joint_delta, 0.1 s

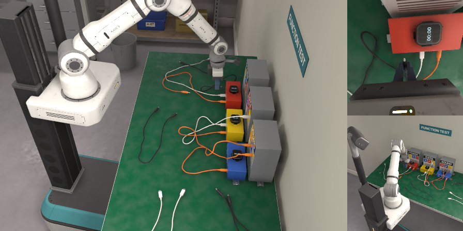R joints -29 53 87 -2 36 21, 605 297 39, 6 1 -100, 16 -99 0, 9. Torso joints 540. Base. Camera 719 -1058 1090, -17 71 -68, 97 23 0

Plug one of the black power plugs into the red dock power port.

R503516485497495510491 B500500500
